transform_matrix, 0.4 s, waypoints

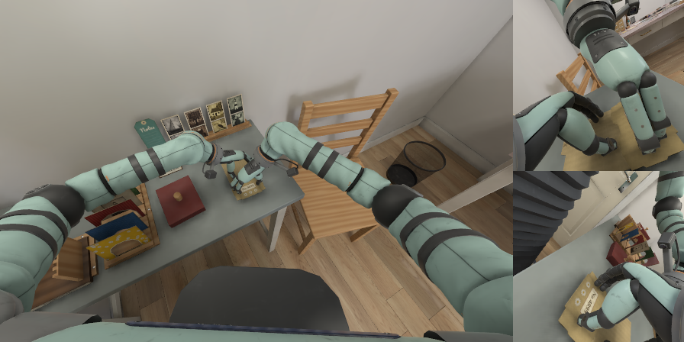R 417 41 23, 6 4 -100, -45 89 0, 51, tips 13 7 105, 18 70 106, 4 71 105. L 468 62 17, -18 -27 -95, -65 75 -9, 39, tips 13 -14 105, 18 -66 106, 4 -65 106. Base. Head 2 52. Camera 108 3 582, 55 2 -84, 4 -100 0
right matrix: -0.890 -0.453 0.062 0.417 -0.451 0.892 0.037 0.041 -0.072 0.004 -0.997 0.023; gripper: 0.051; thumb: 0.013 0.007 0.105; index: 0.018 0.070 0.106; middle: 0.004 0.071 0.105
left matrix: -0.739 -0.650 -0.177 0.468 -0.598 0.754 -0.271 0.062 0.309 -0.095 -0.946 0.017; gripper: 0.039; thumb: 0.013 -0.014 0.105; index: 0.018 -0.066 0.106; middle: 0.004 -0.065 0.106
base: 0.000 0.000 0.000
head: 0.038 0.908

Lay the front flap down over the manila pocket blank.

right matrix: -0.886 -0.460 0.061 0.419 -0.459 0.888 0.028 0.044 -0.067 -0.003 -0.998 0.023; gripper: 0.080; thumb: 0.013 -0.006 0.105; index: 0.018 0.093 0.103; middle: 0.004 0.083 0.105
left matrix: -0.788 -0.596 -0.151 0.474 -0.558 0.796 -0.234 0.063 0.260 -0.101 -0.960 0.018; gripper: 0.042; thumb: 0.012 -0.011 0.105; middle: 0.003 -0.065 0.106
head: 0.039 0.905
